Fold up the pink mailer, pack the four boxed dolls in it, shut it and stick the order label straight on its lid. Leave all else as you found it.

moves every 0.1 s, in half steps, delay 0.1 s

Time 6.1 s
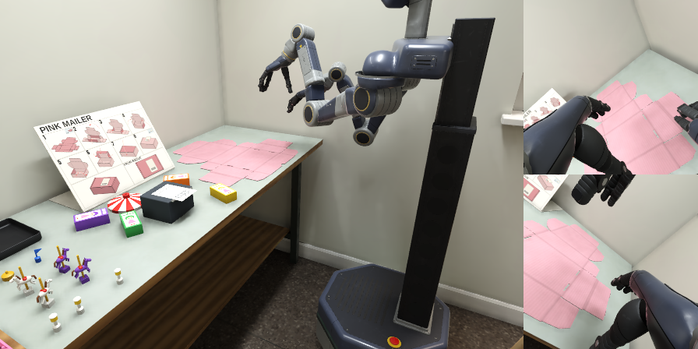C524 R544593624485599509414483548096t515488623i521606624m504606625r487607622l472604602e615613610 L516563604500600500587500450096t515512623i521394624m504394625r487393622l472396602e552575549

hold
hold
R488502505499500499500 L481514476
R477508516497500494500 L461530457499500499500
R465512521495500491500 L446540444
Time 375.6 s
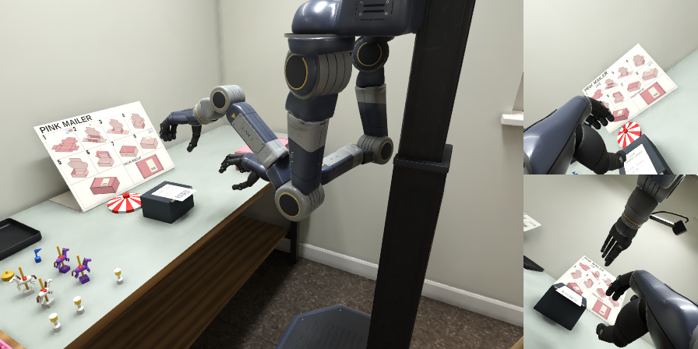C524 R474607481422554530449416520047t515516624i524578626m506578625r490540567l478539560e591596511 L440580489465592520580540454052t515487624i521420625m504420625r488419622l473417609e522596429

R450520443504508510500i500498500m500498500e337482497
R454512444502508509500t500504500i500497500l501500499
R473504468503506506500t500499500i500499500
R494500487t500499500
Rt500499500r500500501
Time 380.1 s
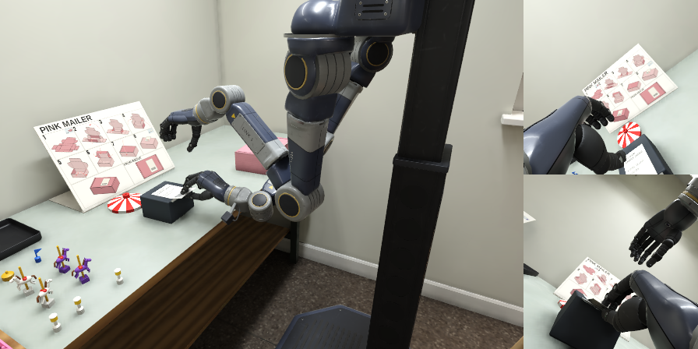C524 R443616478420547537458412520000t515541624i523553626m506554625r490540564l479539558e544588509 L440580489465592520580540454052t515487624i521420625m504420625r488419622l473417609e522596429

R503500500t502519492i498489495r500500497
Ri497489496r500500497l501501498
R504496499m500491496r500500497l500500498
R509482498r500500497l500500498
R516466494l500500498
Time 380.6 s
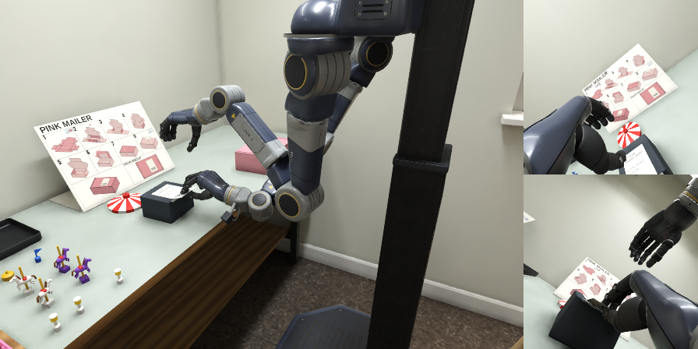C524 R443615478420547537458412520000t516542624i524553625m506553624r491540560l479539554e543588509 L440580489465592520580540454052t515487624i521420625m504420625r488419622l473417609e522596429

R527454489r500501498l500501498
R530448489
R533450486
R536454483r499501499l500501499
R538454485
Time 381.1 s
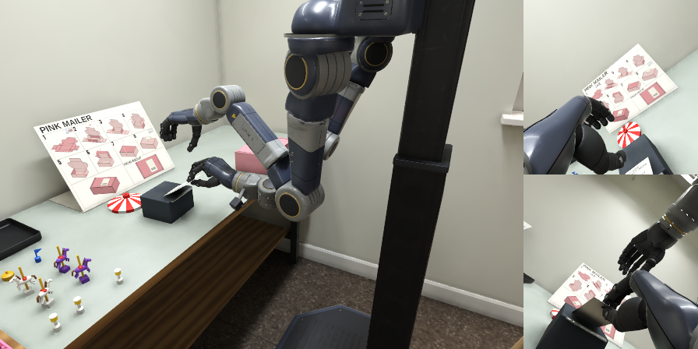C524 R450603474420547537457412520000t515542623i524552625m507553625r491541558l479540552e549590513 L441580489465592520580540454052t515487624i521420625m504420625r488419622l473417609e522596429

R538456485
R527468489t502517493r500501499l500501499
R513488494
hold
hold
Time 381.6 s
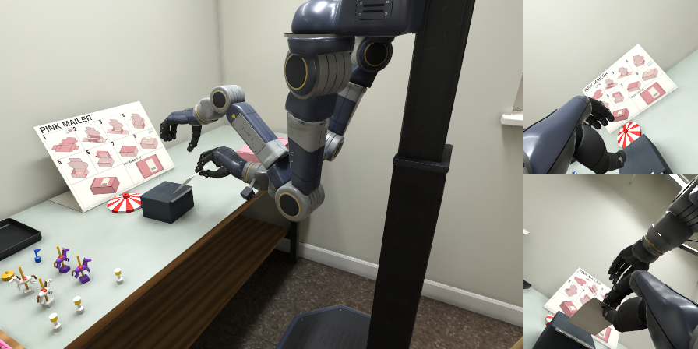C524 R457596472420547537457412520000t515542624i524552625m507553625r490542556l478542551e553592513 L440580489465592520580540454052t515487624i521420625m504420625r488419622l473417609e522596429

hold
R503498500
R504496504
R514490530500502500500
R526482558501504501500
R537476585500504503500
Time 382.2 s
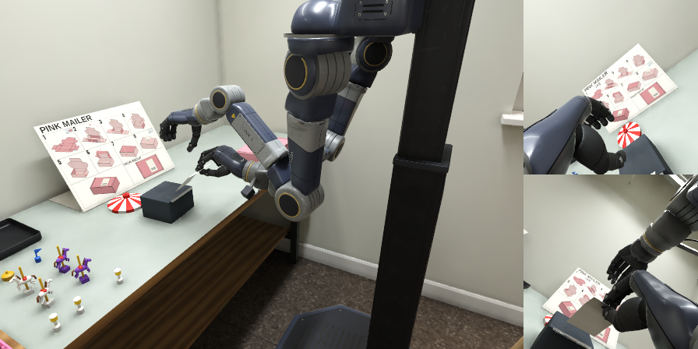C524 R458595474420547538458412520000t515542624i524552625m507553625r490542556l478542551e555593515 L440580489465592520580540454052t515487624i521420625m504420625r488419622l473417609e522596429

R545470605501504504500
R549464615501506504500
R550462617501506504500
R549464615503506506500
R545470608
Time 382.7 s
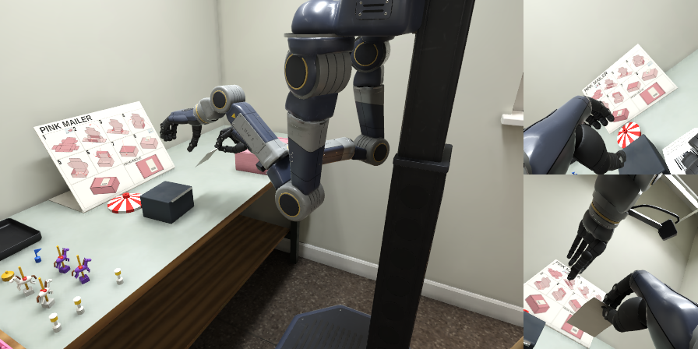C524 R469586503421545541461411521000t515542624i524552625m507553625r490542556l478542551e592596508 L441579489465592520579540454052t515487624i521420625m504420625r488419622l473417609e522596429

R538476592503504503500
R532480574
R519488542501504501500
hold
hold
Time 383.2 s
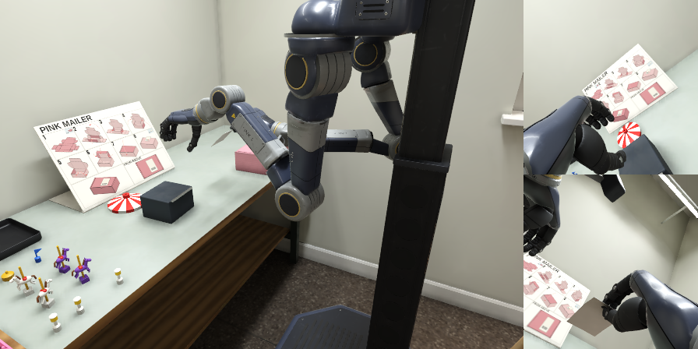C524 R478580525421543545463410521000t515542624i524552625m507553625r490542556l478542551e607591498 L440580489465592520580540454052t515487624i521420625m504420625r488419622l473417609e522596429

hold
hold
Rm498490495r500501499
B499495500
B498485500
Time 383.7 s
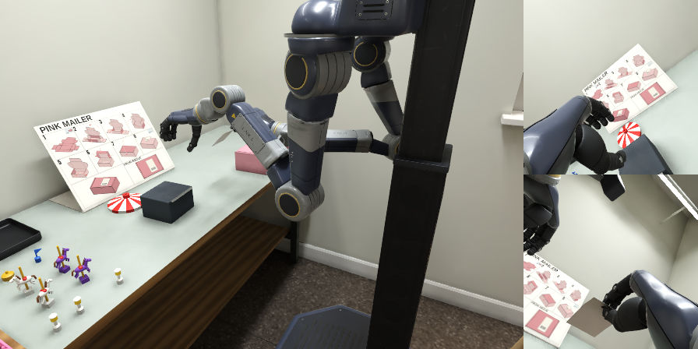C524 R478580525422542545463409521000t515542624i524552625m506553625r490542556l478542551e606591499 L440580489465592520580540454052t515487624i521420625m504420625r488419622l473417609e522596429

B497474500
B496464499
B495456499
B494448499
B493442499
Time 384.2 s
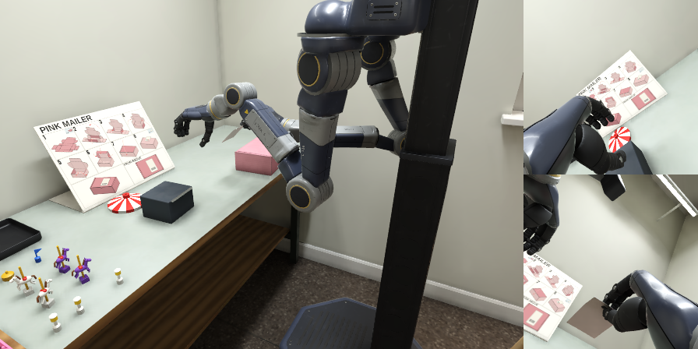C524 R488580537422542546463409521000t515542624i524552625m505552625r490543556l478542551e616591511 L450580502465592520579540454052t515487624i521420625m504420625r488419622l473417609e531596442

R503498500 B493438499
B493436499
B493435499
B493436499
B493439499
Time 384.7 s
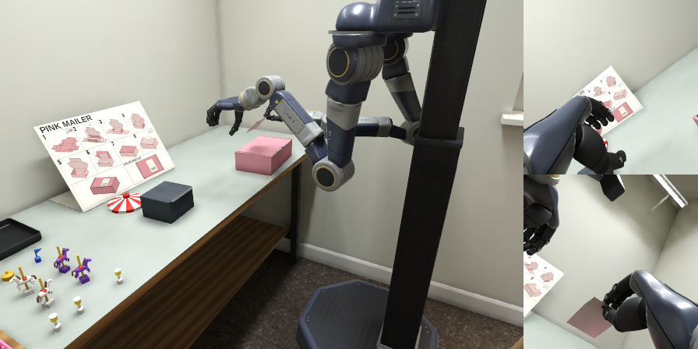C524 R508580566422542546463409521000t515542624i524552625m505552625r490543556l478542551e636591538 L470580530465592520579540454052t515487624i521420625m504420625r488419622l473417609e552596470

B493443499
B494449499
B495456499
B496465500
Rt501517493m501491495 B497475500
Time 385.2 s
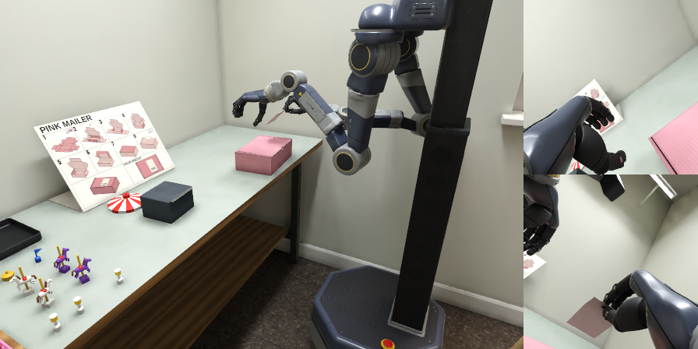C524 R527580591422542546464409522000t515542624i524552625m505552625r490543556l478542551e654591563 L489579555465592520579540454052t515487624i521420625m504420625r488419622l473417609e569596494

B498485500
hold
hold
hold
hold
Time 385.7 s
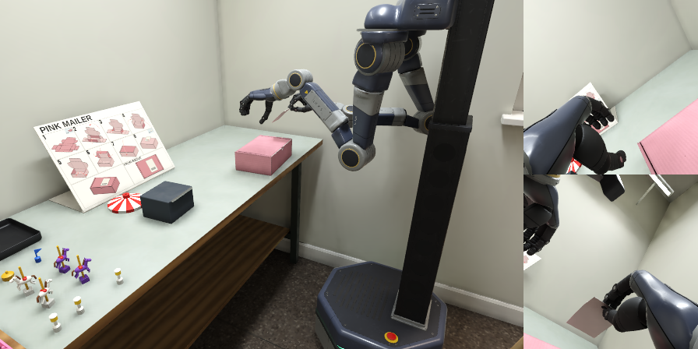C524 R531580596422542546463409521000t515542624i524552625m507553625r490543556l478542551e659591569 L493580560465592520579540454052t515487624i521420625m504420625r488419622l473417609e574596500

hold
R489514494501498504500 L496506498494518497500t500499500i500501500m500501500r500501500l500501500
R473528482502496509500 L488514492487536495500t500496500i500502500r500502500l500502500
R456540473502496511500 L482518489487542495500t500498500m500502500
R448548466504494513500 L482518492487542495500t500496500i500502500r500502500l500502500
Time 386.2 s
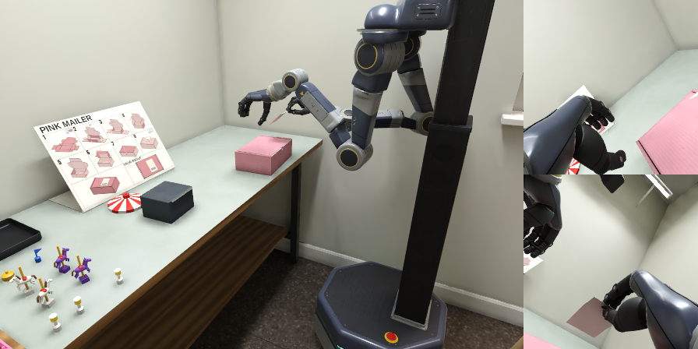C524 R528583594420540545466408520000t515542624i524552625m507553625r490543556l478542551e656592571 L492581560470593520573536442050t516486624i521421625m504420625r488420622l473418609e572595502

R446552465504492513500 L485516492487540495500t499499500m500502500
R449550468504494513500 L485516492487540495500t500496500i500502500m500501500r500502500l500502500
R456544473502494511500 L486516491486542494500t499500500m500502500
R466536477502494509500 L485516492486542494500t500497500i500502500m500501500r500502500
R482520486 L486516494487542495500t500500501m500502500l500501500
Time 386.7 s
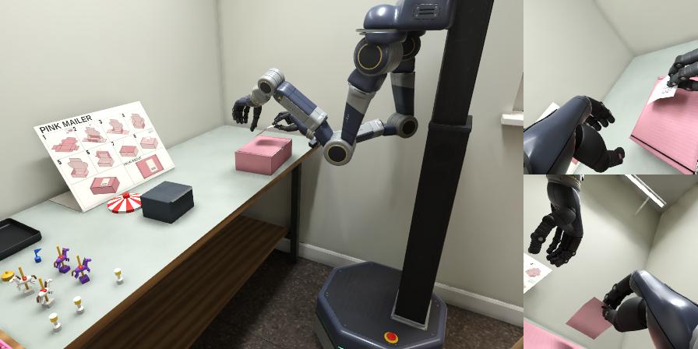C524 R513596586413528542476404516000t515542624i524552625m507553625r490543556l478542551e639596581 L487587558483597518545524414044t515482624i521423625m504423625r488423622l473421609e561592507

L486516494487542495500t500496500i500502500m500501500r500502500l500502500
R501498499 L486516494487542495500t499500500m500502500
L486516494486540494500t500500499m500500501r500502500l500502500
L486516494486540494500t500501500m500502500
L485516495487542495500m500501500r500502500
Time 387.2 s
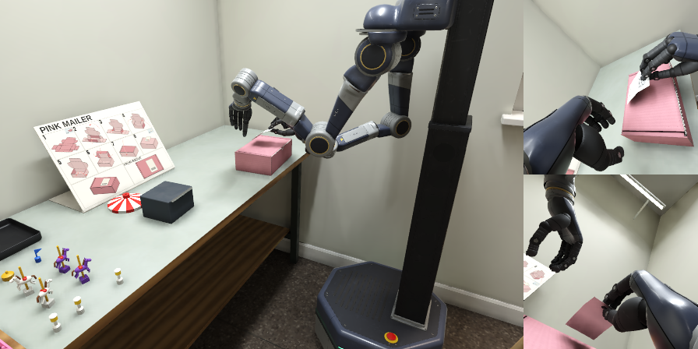C524 R511599584413526541478404514000t515542624i524552625m507553625r490543556l478542551e635597583 L483592556494599510509510401040t515480624i521426625m504425625r488425622l473423609e546586511

L485516495487542495500t500496500i500502500
R503500500 L487516495487538495500t500499500m500501500
L493508495492522497500t500496500i500502500m500502500
Lt500501500i501500500m500501500
hold
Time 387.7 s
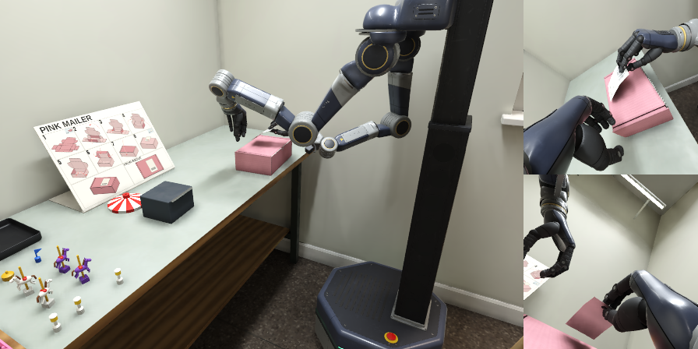C524 R511599584413527541478404515000t515542624i524552625m507553625r490543555l478542551e635597583 L479596554500600500475500403036t515478624i521428625m504427625r488427622l473424609e534578512

Li500499500
R503500500 L505500506
R503510500 L516504529
R506522500499500499500 L527508554
R509524498496500493500 L538510577
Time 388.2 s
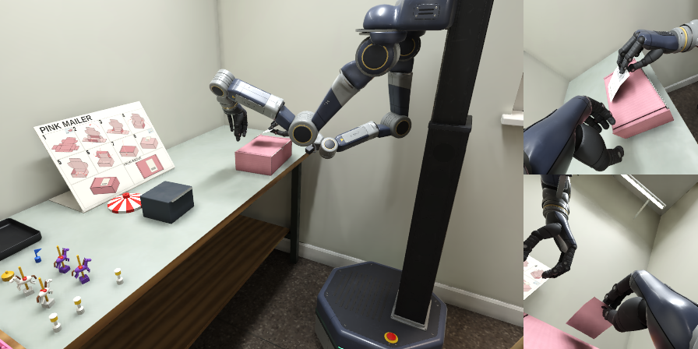C524 R511601584413527541477404515000t515542624i524552625m507553625r490543555l478542551e635597583 L481597558500600500475500403037t515479624i521427625m504427625r488427622l473424609e536579514

R513524496495500488500t502516493 L544510590
R513522496494500487500 L545510594
R512522495494500487500 L544514593
R510524496495500486500 L541524584
R507524496495500486500 L536534572e523500525
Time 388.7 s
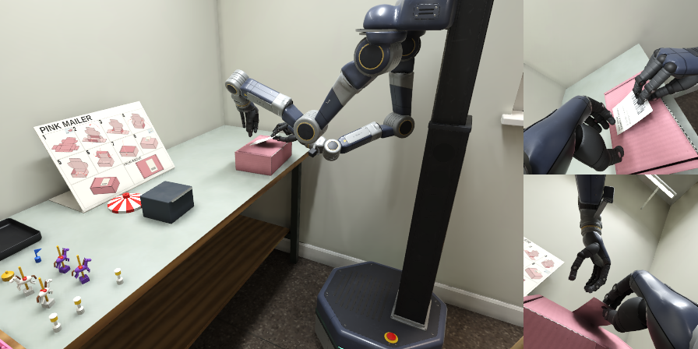C524 R513607583416537539468407519000t515542623i524552625m507552625r490543555l478542551e638596581 L492600580500600499475499403037t515479624i521427625m504427625r488427622l473424609e541579520

R506514497495500491500 L521544543
L508550515
L501542499
L500526497
L500514497
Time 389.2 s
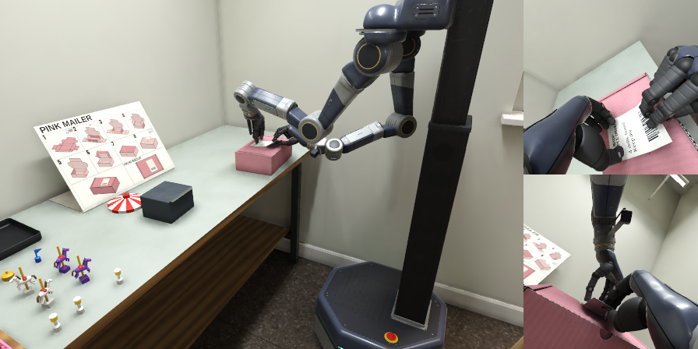C524 R514611582418544538462410522000t515542623i524552625m507552625r490543555l478542551e640596581 L496612591500600499475500403037t515479624i521427625m504427625r488427622l473424609e545580523

L501508499
hold
hold
hold
Lt500499500
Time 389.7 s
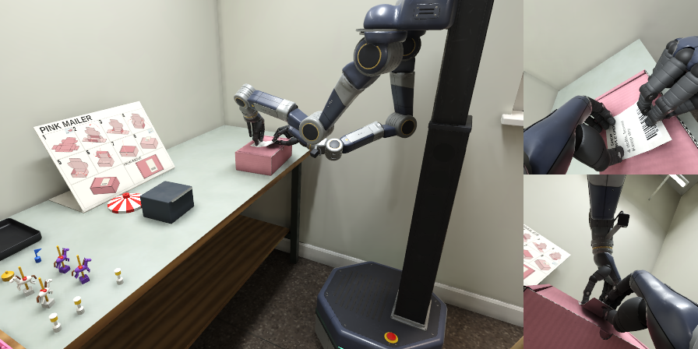C524 R514611582418544538462410522000t515542623i524552625m507552625r490543555l478542551e639596581 L496613591500600500475500403037t515480624i521427625m504428625r488427622l473424609e546580522

hold
hold
R500496500t501508497i499495498m499495497
R499494501t499500500i500499500m500499500
R499492501t500499500i500502500m500502500
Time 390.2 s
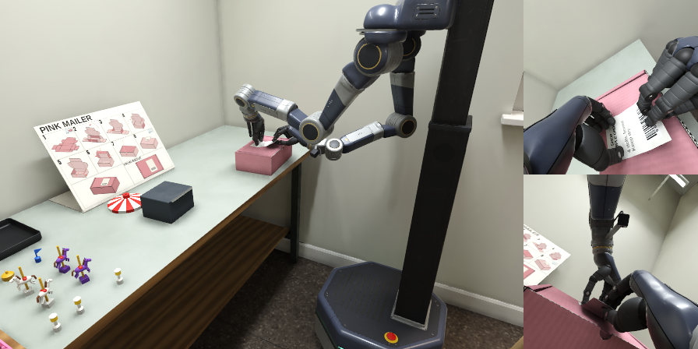C524 R514611582418544538462410522000t515542624i524552625m507552625r490543555l478542551e639596581 L496613591500600500475500403037t515480624i521427625m504428625r488427622l473424609e546580522

R499492501i500501500m500501500 Lt501499501m500499501
R499494501t500499500i500502500m500502500
R499494501i500501500m500500499
R499494501t500490500i500510500m500509500r500498502l500499502 Lm499498500
Rt500486500i500510500m500510500r500499503l500499503
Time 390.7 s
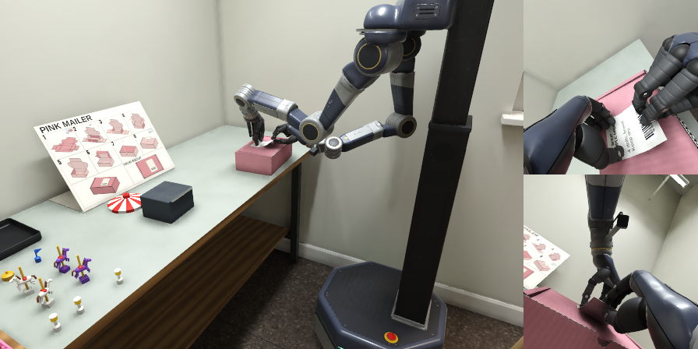C524 R514609583418544538462410522000t515540624i524554625m507555625r490543555l478542551e639596581 L496613591500600500475500403037t515479625i521427625m504428625r488427622l473424609e546580522

Rt500486500m500508501r500498507l501498506
Rt500490500l500499503 Lt500499499
R501498499r500499503
Rr500500502l500500502
Rt500500501r500500502 Lm501500501
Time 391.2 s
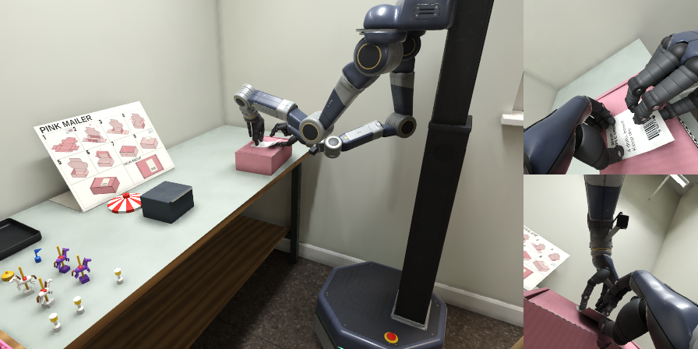C524 R513608583418544538462410522026t515523624i524564625m507564625r490540563l478540556e639596581 L496613591500600500475500403037t515479624i521427625m503426625r488427622l473424609e546580522

Rt500502501r500500502
Rt500503500r500500502l500500501 Lt500501500
R503500500t500504500l500500501
R512498495t500504500
R523498490l501499501
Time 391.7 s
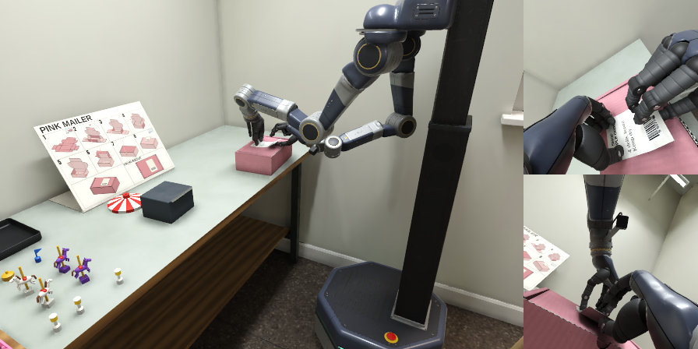C524 R513608583418544538462410522024t515525624i524564625m507564625r490540565l478540558e639596581 L496613591500600500475500403037t515479624i521427625m504427625r488427622l473424609e546580522

R530498486t500503500l501499501
R532498484
R530498486
R526500487
R517500492
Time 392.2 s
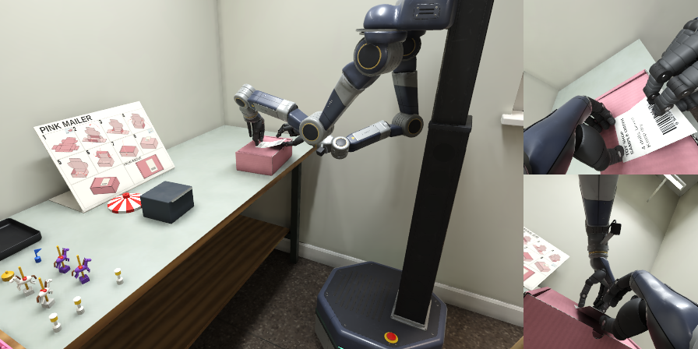C524 R520608580418544538462410522021t515529625i524564625m507564625r490540566l479539559e646595579 L496613591500600500475500403037t516479624i521427625m504427626r488427622l473424609e546581522

R507500496t500501499
Lm499499501
hold
Rt500499500
hold
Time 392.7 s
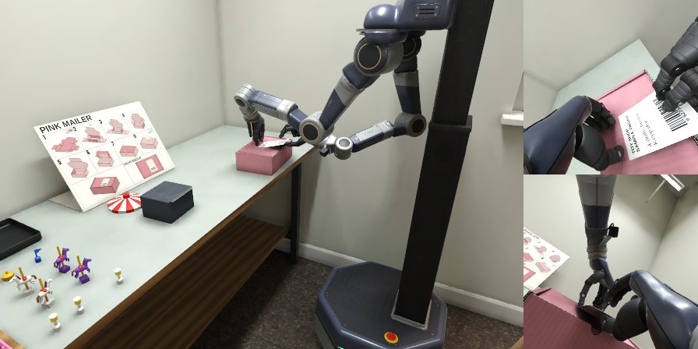C524 R523608579418544538462410522019t515530624i524564625m507564625r490540566l479539559e647595578 L496613591500600500475500403037t516479624i521427625m504428625r488427622l473424609e546581522

R501500499i500499500m499499500 L502498496
R506502497t500506499i499496499m499496499r500500499l500500499 L503486494m500498500
R509504498500498500500t501512497i499494498m499494498r500500497l500500497 L504474496
R507504499t502518494i499492497m500492496l501500497 L501466499m500500499
R506504497t501511497i499495499m500496498r500500497l501501497 L499464501m500501500
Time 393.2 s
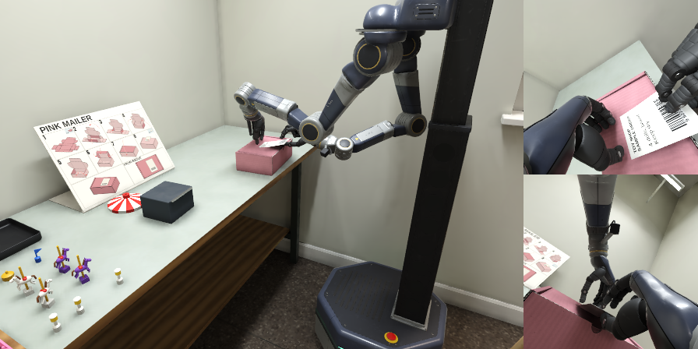C524 R523609579418544537462410522011t516535623i523560624m506561624r490540565l479539558e648595578 L497611590500600500475500403037t516479624i521427625m504426626r488427622l473424609e546580522

R503506497t500507497i500497499m500497498r500500497l501501498 L496460501500498500500
R503506497i500497499r500500497l500500498 L496462501
Rt500507498i499494499m500495499r500500497l500500498 L496468501
R501496499503500503500r500500497l500500498 L499476501
R496482501507500510500t501507498i499494498m500495499l500501498 L501488499
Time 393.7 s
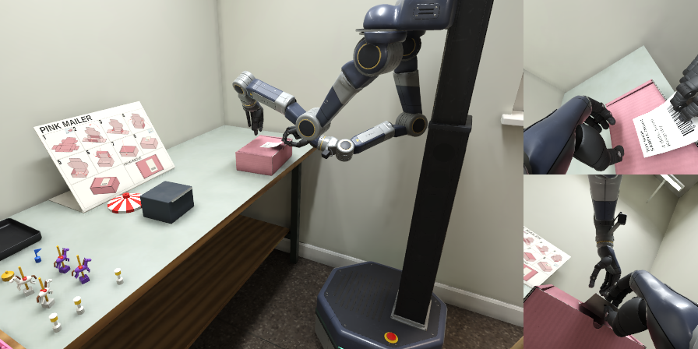C524 R524610578418544537462410522000t516544620i523556623m506556622r491540560l479540554e649595578 L495601591500600500476500403037t516479624i521427625m504427626r488427622l473424609e543577524

R490470504506500516500t501509497i499493498m500494499r499501498l500501498
R487468506506502516500t501510496
R485470508506502513500i499492498m499494498r500501499l500501499
R484470506505500512500t501512495i499492497m499494497r500501499
R480474508504500510500i499492497 L503502500
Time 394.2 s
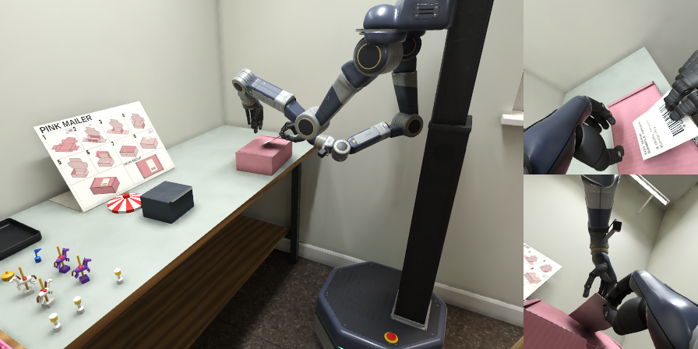C524 R521603580414532540473405517000t516544621i522555624m506554624r490541557l478541551e645596580 L495600591500600500476500403037t516479624i521427625m504427626r488427622l473424609e542577525

R474482510504502507500i499492497m500494497r500502499 L504508499
R470490511 L504516499
R468500513 L503520497
R477510510499500499500 L504522496
R494520503497500494500 L506524497
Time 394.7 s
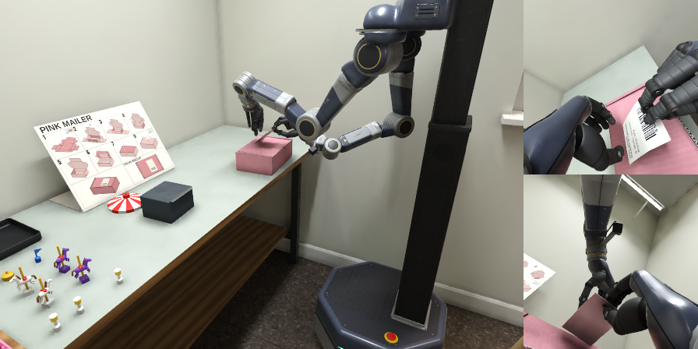C524 R513599583413526541478404514000t517544621i523555625m506554623r490543556l478542551e637597582 L496603591500600500476500403037t516479624i521427625m504427626r488427622l473424609e543578524

R507528496495498488500 L506522497
R515530492492500485500 L506518497
R516528494492500483500 L506516497
R513530494492500483500 L504516499
R509524498494500487500 L503516497
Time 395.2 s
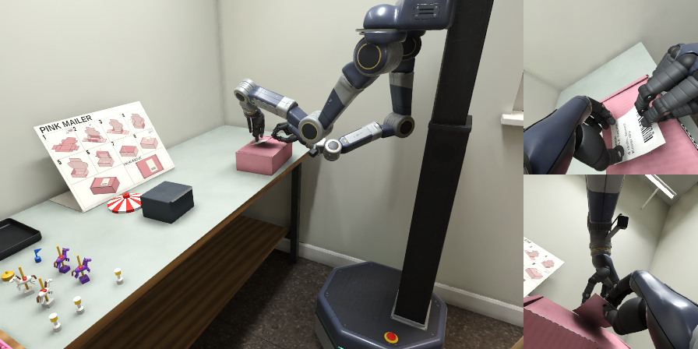C524 R514608582417540539466408520000t517544621i523555625m506554623r490543556l478542551e639596581 L497610590500600500476500403037t516479624i521427625m504427626r488427622l473424609e545580522

L501518499
L501518499
L501514499
L501510499
L501512499
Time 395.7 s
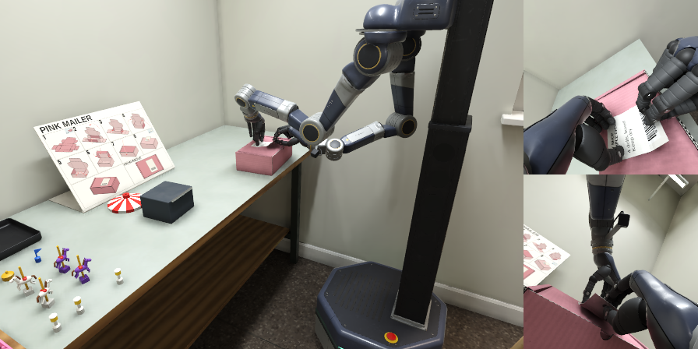C524 R515611582418544538462410522000t517544621i523554625m506554623r490543556l478542551e640596581 L497613590500600500476500403037t516479624i521427625m504427625r488427622l473424609e546581522

R500500500 Lt499500500
L501512499
hold
hold
hold
Lt498499501m501499501
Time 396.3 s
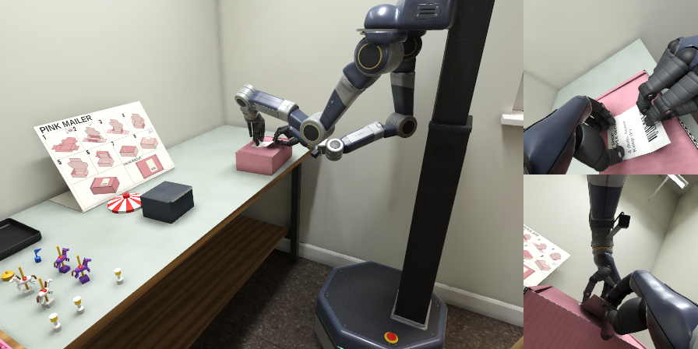C524 R515611582418544538462410522000t517544621i523554624m506554624r490543556l478542551e639596581 L497613591500600500476500403037t516480624i521427625m504428625r488427622l473424609e546581522

hold
Lm500498501
Lt497499500
L503510497
L502500496
L500488492
L502476482
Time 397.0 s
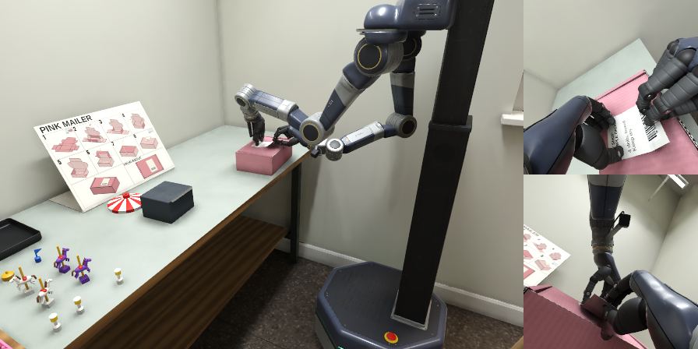C524 R515611582418544538462410522000t517544621i523554624m506554623r490543556l478542551e639596581 L497613590500600500476500403037t514479625i521427625m504426626r488427622l473424609e546581522

L502474466t501499500i500501500m500502500r500501500l500502500
L494484446
Ri499491496 L489494434t502497499m500502499r500501500l500502500
L487500433t501499500i500502500
L487506444i500501500m500501500
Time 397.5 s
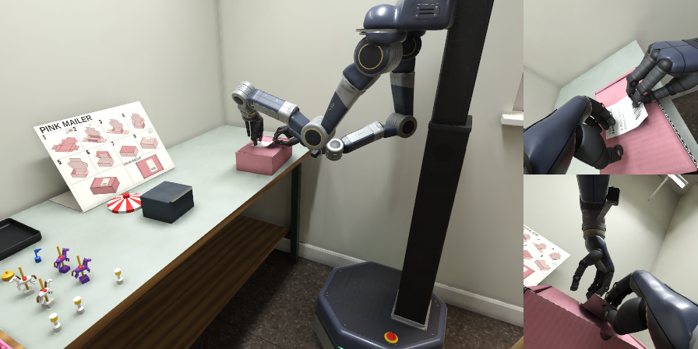C524 R515611582418544538462410522000t517544621i524554624m506554624r490543556l478542551e640596581 L494609576500600500476500403033t515476624i521428625m504429625r488428622l473426609e546584516

L492518464
R501494501 L498524483
R497486503 L502522493
R496478504500498500500 L501514499
R496476504 L501506499
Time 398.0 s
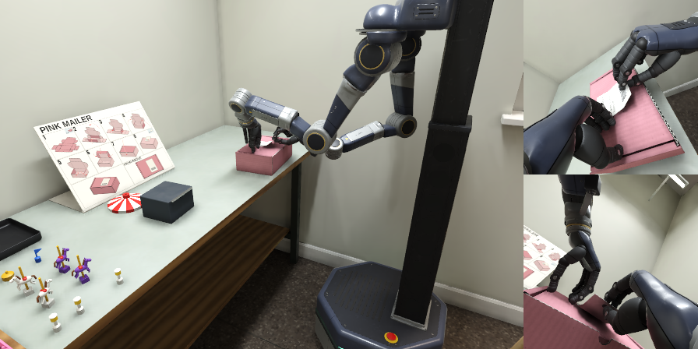C524 R514609582418544538462410522000t517544621i524554624m506554624r490543556l478542551e640596581 L493614571500600500476500403033t515477625i521429625m504429625r488428622l473426609e547586513

R496478504
R491478505501500501500
R490478504503500503500
R491476502501500504500
R493478504501500504500
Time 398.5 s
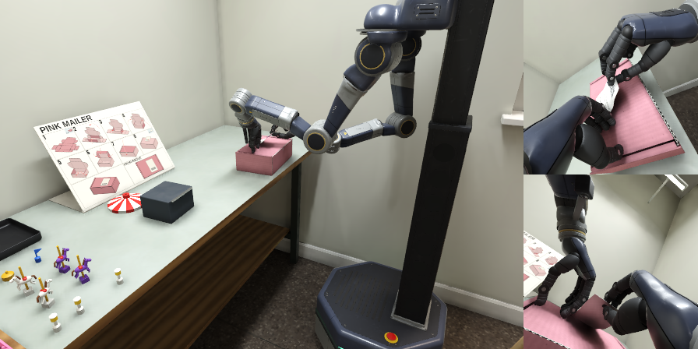C524 R512602584418542538463409521000t517544621i524554624m506554624r490543556l478542551e639596581 L493614571500600500476500403033t515477625i521429625m504429625r488428622l473426609e547585513

R493478504503500506500 Lt500500499
R493478504504500507500
R494478503504500510500
R500488500505500514500
R509504495508500517500t502512495m499493497
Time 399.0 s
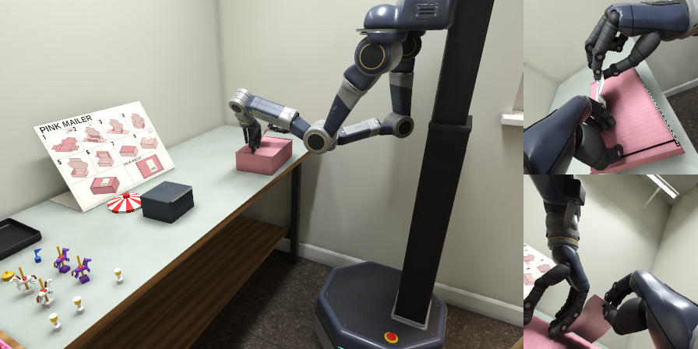C524 R510596585415535539470406518000t517544621i524554624m506554624r490543556l478542551e637596582 L493614571500600501476500403033t515477624i521429625m504430625r488428622l473426609e547586513

R512510492506500516500
R507506496 Lt500500501
Lm500499501
R500500500501500501500
hold
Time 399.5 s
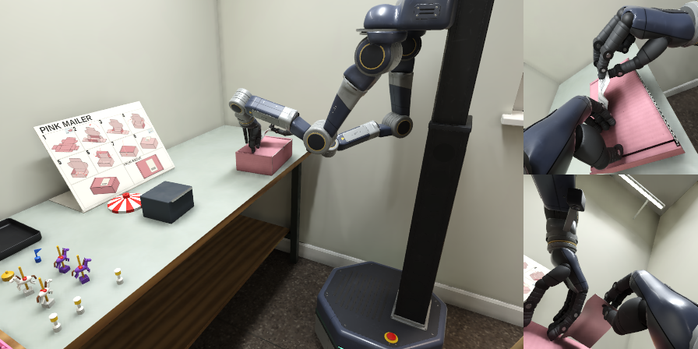C524 R511598584412526540478404515000t517543621i524554624m506554624r490543556l478542551e636597582 L493614571500600501476500403032t515477624i521429625m504429625r488428622l473426609e547586513

Lm499499501
L500502497
L499496496t500501500
R501498499 L495488486
L487480471
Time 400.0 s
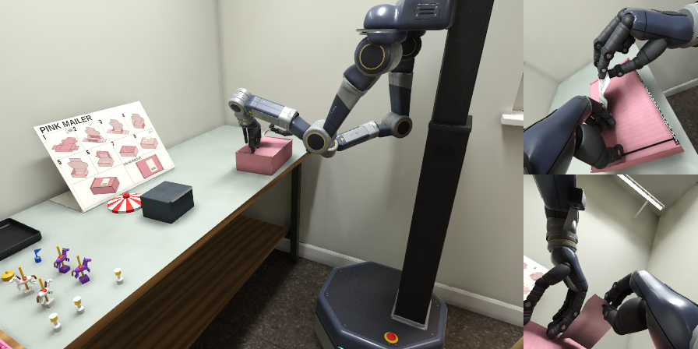C524 R511598584412525540479403514000t517543621i524554624m506554624r490543556l478542551e636597582 L492613570500600500476500403033t515477625i521429625m503428626r488428622l473426609e547585513

L481470461t500501500i500499500m501500499r500499500l499499500
L478458458
L478454464t500502500i500498500m500499499
L480460472t500501500m500499500l500499500e477484507
L487472482
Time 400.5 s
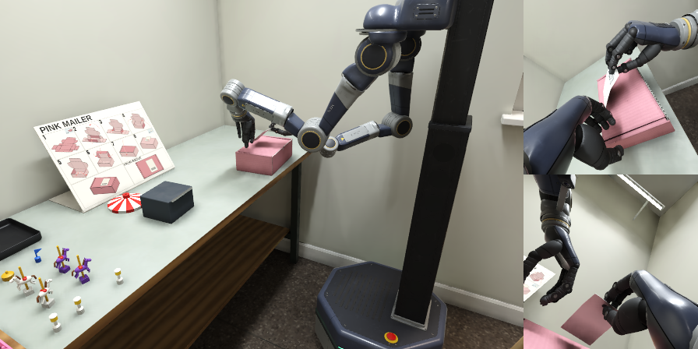C524 R511598584412526540478403514000t517543621i524554624m506554624r490543556l478542551e636597582 L486603559500600500476500403036t515479625i521427625m504428625r488427622l472425609e541582513

L496486493
hold
hold
R494504503506500497500
R487510506512500495500
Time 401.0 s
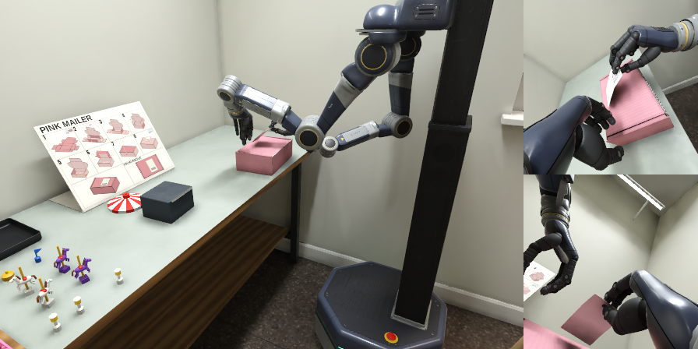C524 R511598584412526540478403514000t517543621i524554624m506554624r490543556l478542551e636597582 L485601558500600500476500403037t515479625i521427625m504427625r488427622l472425609e540582513

R491514505509500495500
R501518501503500494500 L503498503
R510520496499500493500 L508496520
R513518494498500491500i497491496 L515496540
R513516494496500490500 L520496558
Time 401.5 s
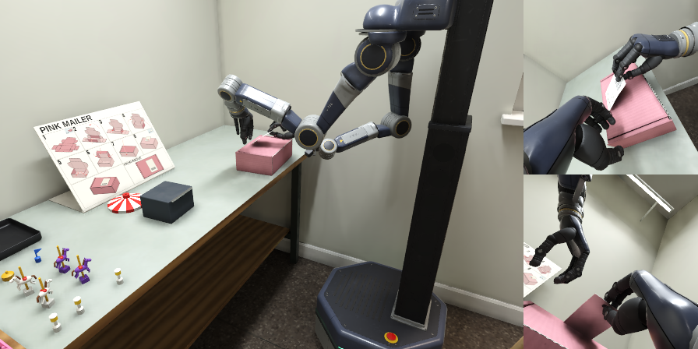C524 R510603584414529541472404510000t517543621i524554624m506554624r490543556l478542551e635597582 L486601562500600500476500403037t515479625i521427625m504427625r488427622l472425609e540581514

R513518496495500491500 L522496569
R511520498495500488500 L525502575
R509520498495500488500 L526510573
R506518497495500488500 L527516565
R507518496495500488500 L524522556
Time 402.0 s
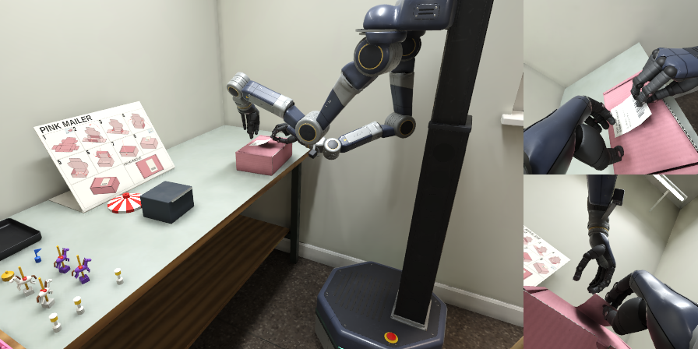C524 R513608583417540540463408514000t517543621i523554624m506553624r490543556l478542551e639596581 L492602581500600499476500403037t515479625i521427625m504427625r488427622l472425609e542580520

R506510497 L522522545
L517516533
R501500499 L511510517
hold
hold
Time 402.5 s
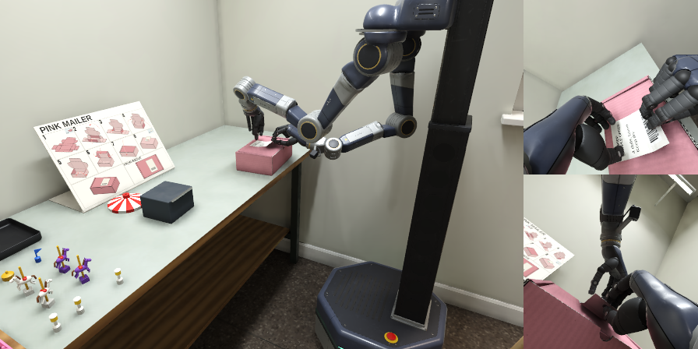C524 R513611583419544539459410516000t517543621i523554624m506553624r490543556l478542551e640596581 L496607590500600500476500403037t515479625i521427625m504427625r488427622l472425609e545580523

hold
hold
hold
L500498497
hold
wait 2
